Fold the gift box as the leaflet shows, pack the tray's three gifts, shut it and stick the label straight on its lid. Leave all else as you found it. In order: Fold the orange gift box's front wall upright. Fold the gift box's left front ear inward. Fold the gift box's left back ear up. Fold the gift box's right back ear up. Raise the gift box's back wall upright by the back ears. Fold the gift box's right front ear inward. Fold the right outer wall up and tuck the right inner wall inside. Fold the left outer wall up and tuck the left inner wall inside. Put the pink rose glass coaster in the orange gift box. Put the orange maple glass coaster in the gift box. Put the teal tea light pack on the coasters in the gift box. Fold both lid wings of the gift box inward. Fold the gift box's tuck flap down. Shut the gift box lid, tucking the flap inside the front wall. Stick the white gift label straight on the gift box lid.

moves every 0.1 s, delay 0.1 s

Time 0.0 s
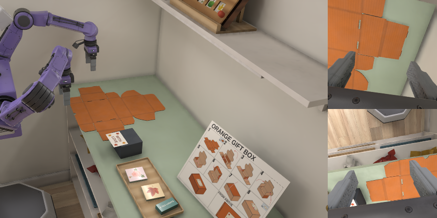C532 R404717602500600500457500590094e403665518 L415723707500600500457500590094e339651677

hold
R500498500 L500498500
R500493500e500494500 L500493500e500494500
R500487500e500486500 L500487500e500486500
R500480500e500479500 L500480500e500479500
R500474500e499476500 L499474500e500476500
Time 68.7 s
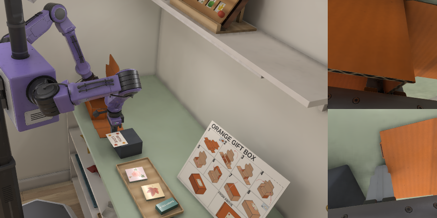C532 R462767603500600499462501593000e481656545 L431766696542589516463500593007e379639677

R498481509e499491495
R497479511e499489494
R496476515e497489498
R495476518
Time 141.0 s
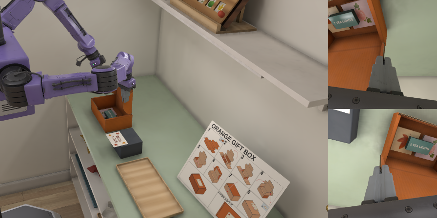C532 R473723620506600507423500564002e459649536 L442723674545589506486500599002e369607650

R493500507500521500500 L503500489500480500500
R494500508500521500500e494496511 L504500489500480500500
R494501508501521499500e495499510 L504500489500480500500
R494501507501520499500 L504501490500481499500
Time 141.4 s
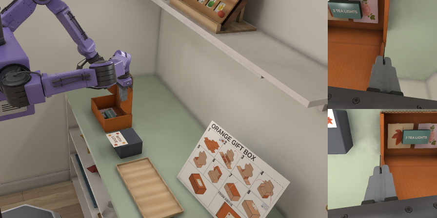C532 R470723623508600505444500583002e457647540 L443723669542589519460500591002e377606634

R493503504503516495500 L500504490502485495500
R490507499507509490500 L493508491505492490500
R487510494509503485500 L487512491509497485500
R485513492510501483500e503488489 L485514492510500483500
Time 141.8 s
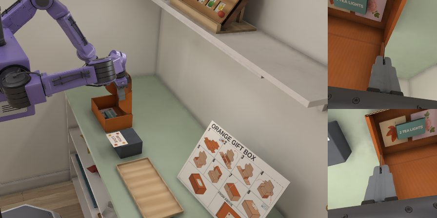C532 R467725624518598508459499591002e457644539 L442725666546583531445500583002e377607635

R485514492511500482500 L486515493510500483500e494521546
R487516491511500482500 L489516493510500483500
R488517491511500482500 L490517493510500483500
R489518492511500482500 L490518493510500482500
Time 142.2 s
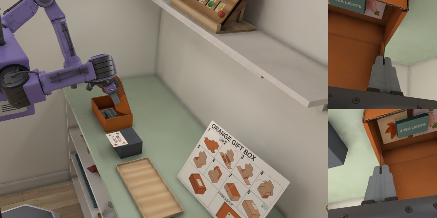C532 R462730621541589521459498591002e456640539 L437731663564565540445502584002e378616648

R489518493511500482500e495507513 L490518494510500482500
R491519494511500482500e494516517 L491519495510500482500
R493517496510500486500 L494516496508499485500
R496510497506500492500 L496509497
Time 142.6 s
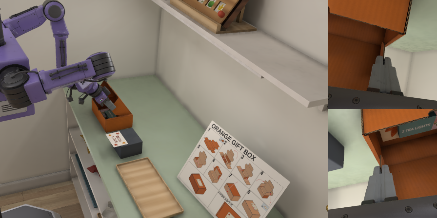C532 R458736619561573532458496591002e454644544 L433738661578542547447505584002e390633643

hold
R499501499 L499500500500500501500
hold
hold
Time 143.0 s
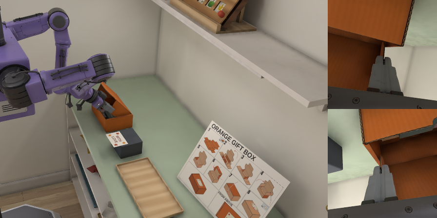C532 R458738619564569534457495590002e454645545 L433739661580537548446505584002e391635642

R500500500500500500500
hold
hold
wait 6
R500500500500500500540
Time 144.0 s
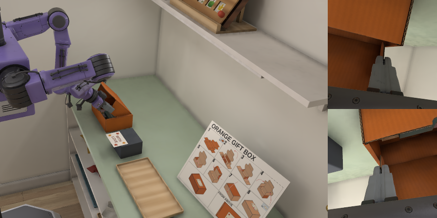C532 R458738619564569534457495590002e454644545 L433739661579537548446505584002e391635642

R500500500500500500540
R500499500500500500540
R500499500500500500522
hold
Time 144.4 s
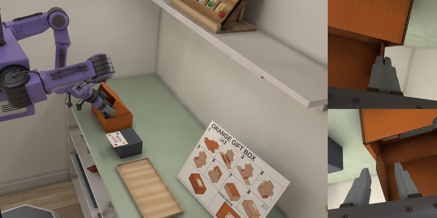C532 R457738619564569534457495590064e454644545 L433739661579538548446505584002e391635642

hold
R498496496500499500500
R492485486498496500500
R490477477495492499500
